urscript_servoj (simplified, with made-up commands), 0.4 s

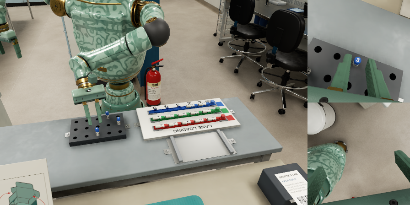R joints 14 124 -26 130 -91 64 -171, 320 -431 966, 0 0 -100, 0 -100 0, 110. L joints 107 33 -117 106 88 -106 -23, 565 247 924, 47 46 -75, 70 -72 -1, 24. Torso joints 291. Base. Camera 1077 692 1457, -75 -32 -57, -39 92 0
right: servoj([0.2434, 2.1580, -0.4529, 2.2737, -1.5880, 1.1188, -2.9910])
right: rq_move(0)
left: servoj([1.8684, 0.5826, -2.0357, 1.8463, 1.5288, -1.8580, -0.4010])
left: rq_move(199)
set_torso([0.291])
set_base([0.000, 0.000, 0.0000])

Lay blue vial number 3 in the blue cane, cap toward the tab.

left: servoj([1.8139, 0.5706, -2.0478, 1.8192, 1.4686, -1.8272, -0.3926])
set_base([0.000, 0.000, -0.0005])
